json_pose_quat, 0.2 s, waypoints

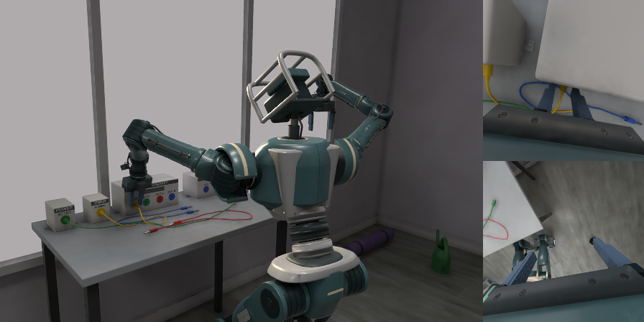R 362 -421 364, 0 0 -100, 0 -100 0, 110. L 580 372 58, 24 4 -97, 21 -98 1, 30. Base. Camera -911 749 562, 84 -50 -21, -51 -86 2
{"right": {"position": [0.362, -0.421, 0.364], "rotation": [0.000, -1.000, 0.001, 0.000], "gripper": 0.110}, "left": {"position": [0.580, 0.372, 0.058], "rotation": [0.009, -0.986, -0.106, -0.125], "gripper": 0.030}, "base": [0.000, 0.000, 0.000]}

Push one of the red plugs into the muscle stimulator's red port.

{"right": {"position": [0.361, -0.421, 0.365]}, "left": {"position": [0.565, 0.368, 0.079]}}
